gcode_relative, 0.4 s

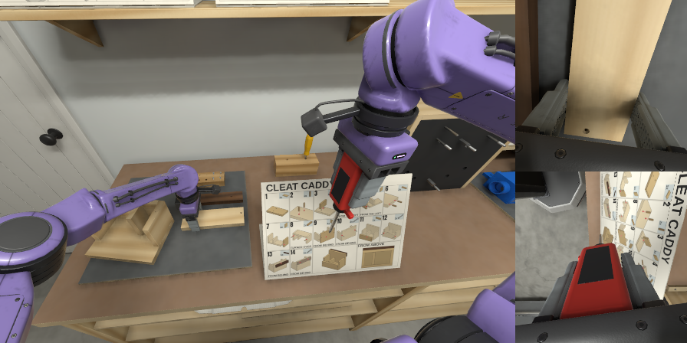R 317 -237 394, 0 -1 -100, 100 0 0, 46. L 598 76 25, 0 0 -100, -99 17 0, 69. Base. Head -15 43. Camera 130 -22 655, 70 -19 -68, -27 -96 0

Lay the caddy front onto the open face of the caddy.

T1 G91 G1 X0.0 Y0.0 Z0.0 A0.0 B0.0 C0.0 S36.4
T2 G91 G1 X-1.3 Y0.4 Z21.5 A0.0 B0.1 C-0.2 S59.4
